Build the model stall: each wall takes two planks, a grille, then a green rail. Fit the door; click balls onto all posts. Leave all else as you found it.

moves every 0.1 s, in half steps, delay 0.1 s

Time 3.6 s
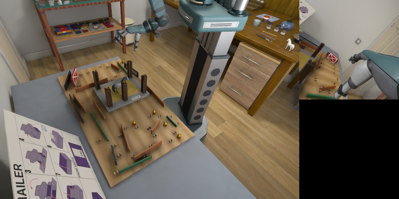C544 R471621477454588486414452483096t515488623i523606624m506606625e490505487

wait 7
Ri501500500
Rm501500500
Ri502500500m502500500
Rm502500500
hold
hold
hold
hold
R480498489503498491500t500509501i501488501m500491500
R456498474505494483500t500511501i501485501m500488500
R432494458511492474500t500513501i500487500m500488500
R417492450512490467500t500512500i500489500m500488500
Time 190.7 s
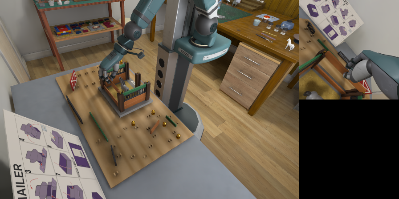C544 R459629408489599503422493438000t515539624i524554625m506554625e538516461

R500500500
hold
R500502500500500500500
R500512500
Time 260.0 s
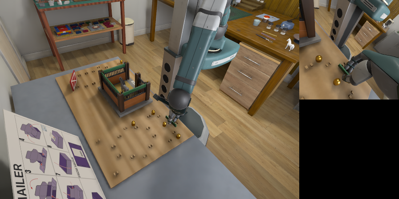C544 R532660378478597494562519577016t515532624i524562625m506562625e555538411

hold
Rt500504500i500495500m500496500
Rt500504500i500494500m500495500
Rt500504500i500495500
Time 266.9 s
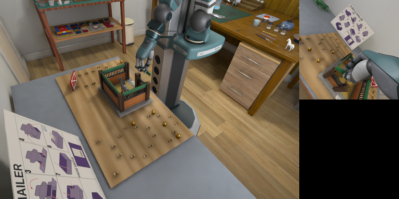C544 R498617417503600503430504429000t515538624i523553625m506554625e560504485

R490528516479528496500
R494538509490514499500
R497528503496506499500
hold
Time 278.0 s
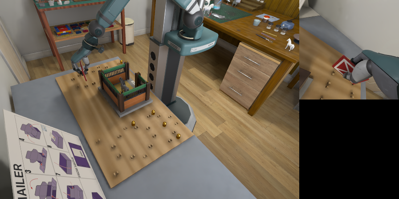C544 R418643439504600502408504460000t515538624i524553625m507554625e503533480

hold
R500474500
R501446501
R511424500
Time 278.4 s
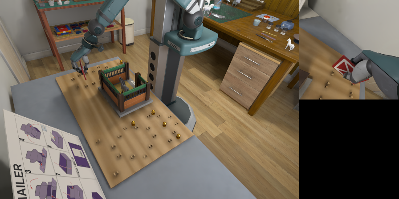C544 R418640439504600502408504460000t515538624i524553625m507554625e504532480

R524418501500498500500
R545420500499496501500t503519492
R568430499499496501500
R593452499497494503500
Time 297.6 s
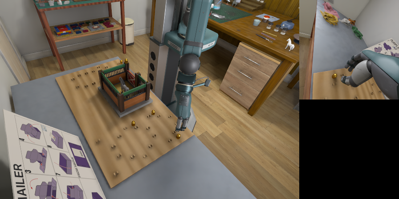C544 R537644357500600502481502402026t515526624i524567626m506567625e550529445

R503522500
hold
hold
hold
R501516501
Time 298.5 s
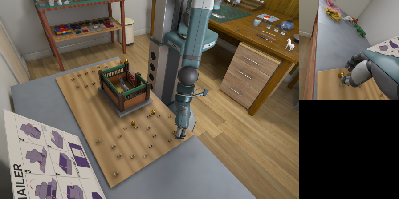C544 R538654357500600502482502402026t515526624i524567626m506567625e550533442

R501526501
R500514500
hold
hold
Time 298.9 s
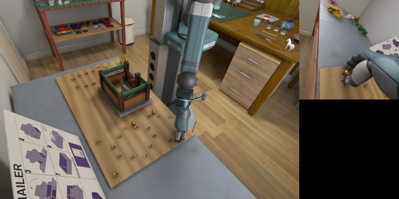C544 R538659358500600502482502402026t515526624i524567626m506567625e550536439

Rt500505500i500494500m500495500
hold
Ri500493500m500495500
Rt500504500i500493500m500494500
Rt500504500i500493500m500495500
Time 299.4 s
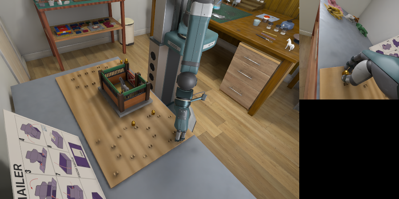C544 R538659358500600502482502402016t516531624i524561626m506562626e550536439

Ri500493499m500494499
Rt500501500i499497499m500499499
Rt500505499i499497499m500498499
Rt501510497i498496498m500497498
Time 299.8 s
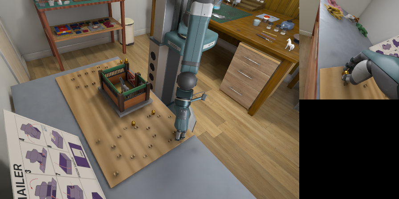C544 R538659358500600502482502402011t515531625i524556626m506558625e550536439

Rt501512496i499495498m500496498
hold
Rt501511497i499493498m500495498
hold
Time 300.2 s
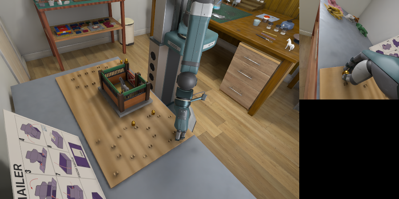C544 R538659358500600502482502402009t515533624i524556626m506558625e550536439

hold
R497474500
R490448504500502500500
R463434517500508500500
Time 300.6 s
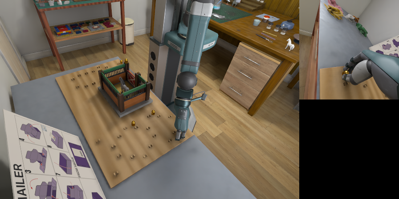C544 R538655358500600502482502402009t515532624i525555626m507558625e550533442

R434436533500514500500
R408438542499518501500
R397442548499520501500
R393446549499522501500
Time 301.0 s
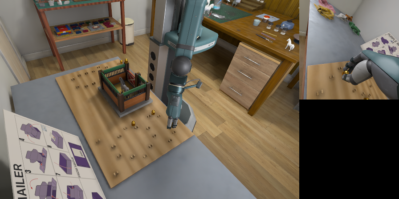C544 R524642365500600501471501404009t515532624i525555626m507558625e545524452

R392446551499524501500
R392446551500524500500
R390444552500522500500
R390446552500522503500t502512496i498495498
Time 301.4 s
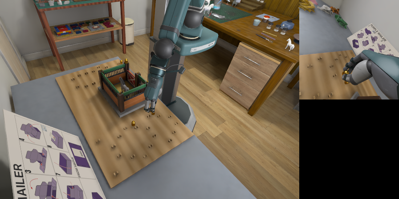C544 R505632374500600500458500409009t515532624i525555626m507558625e541520460

R392446551500522503500
R393448549499522501500
R401458546499520501500
R430490535500514500500
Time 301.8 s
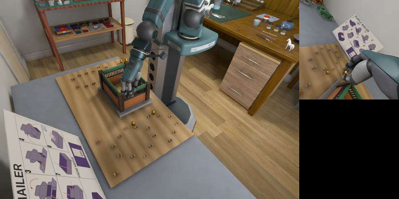C544 R484621384499600499444499417009t515533624i524556626m507558625e537516468

R461518520501508501500
R483524509
hold
hold
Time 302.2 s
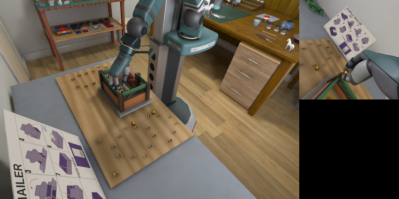C544 R474622389499600499438499421009t516533624i524556626m507558625e533517469

hold
R499512501500502500500
R496522501
R497524500499502499500
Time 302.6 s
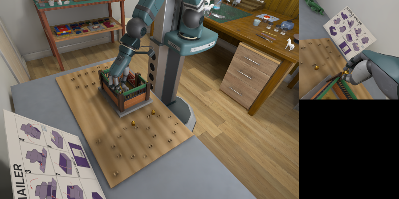C544 R473624389499600499438499422009t516533624i524556626m507558625e532518468

R500518500
R501514501
hold
hold
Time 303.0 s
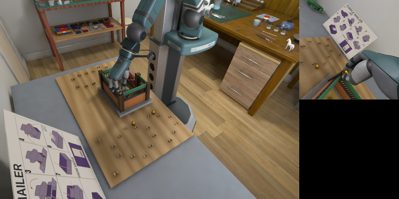C544 R473627389499600499437499422008t516534624i524555625m507558625e531519467

hold
R500506500t501515495i498492497m499493497
R500510500t501518494i498490497m499492497
R500510500500500500500
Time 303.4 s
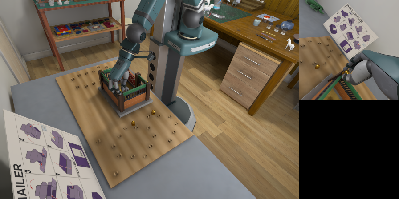C544 R473627389499600499437499422008t516534624i524556626m506557625e531519467

hold
hold
R499502501
R499500501
R499498501
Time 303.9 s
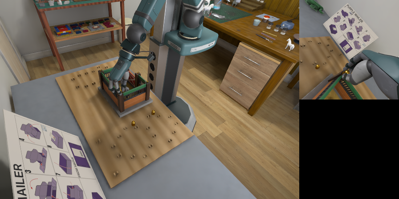C544 R473627389499600499437498422007t516534624i524555626m506557625e531519467

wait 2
Rt500509497i499495498m500496498
Rt500499500i500499500m500499500
Rt500498500i500502500m500502500
Rt500496500i500504500m500504500
Rt499492500i500512500m500510500
Rt499491500i500513500m500510500
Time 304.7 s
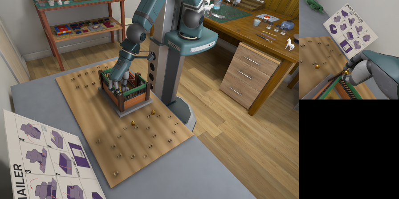C544 R473627389499600499437499422013t516531624i525558626m506560625e531519467

Rt499496500i499510499m500506500
Ri499503499
Rt500502500i499499499
hold
R500490500
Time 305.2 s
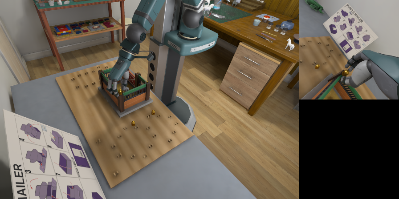C544 R473627389499600499437499422027t515526624i524568625m506568625e531519467

R500474500
R500456503
R497446509500502500500
R494446511
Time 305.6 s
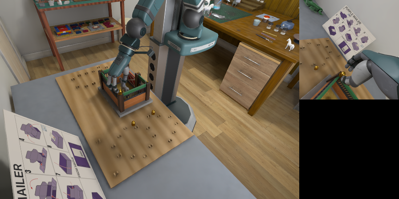C544 R473621389499600499437498422027t515526624i524568625m506568625e533517469

R493458513500502500500
R494474511500502500500
R496488507
hold
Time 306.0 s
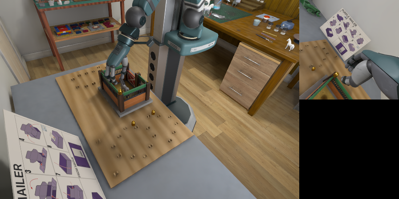C544 R472613392499600498436498423027t515526624i524568625m506568625e536514474

hold
hold
B504500500
B515500500
B531500500
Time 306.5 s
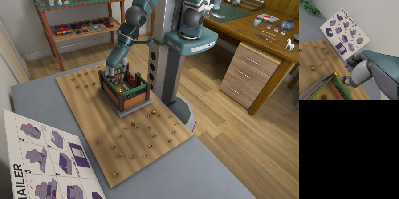C544 R472613392499600498436498424027t515526624i524568625m506568625e536514474

B546500500
B555500500
B556500500
B551500500
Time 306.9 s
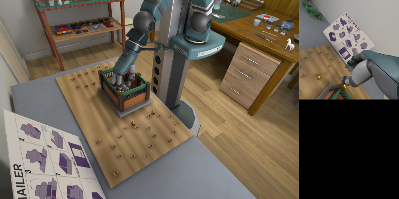C544 R483613375499600499436498424027t515526624i524568625m506568625e549514455

B541500500
B526500500
hold
R499498504
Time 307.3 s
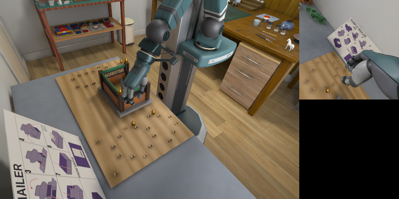C544 R492613363499600499436498423027t515526624i524568625m506568625e556514445

hold
hold
hold
hold
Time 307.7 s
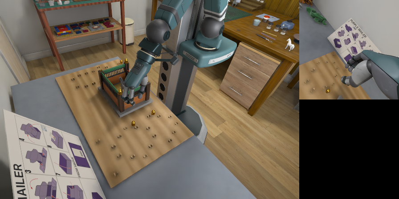C544 R492613363499600499436498424027t515526624i524568625m506568625e556514446

R497502506
R496512510500502500500
R493542518499504501500
R490574524499504501500
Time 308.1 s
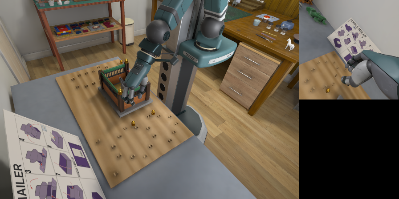C544 R491614364499600499435498424027t515526624i524568625m506568625e556514446

R489596528499504501500
R489602528499506501500
R489598526
R492590520500504500500
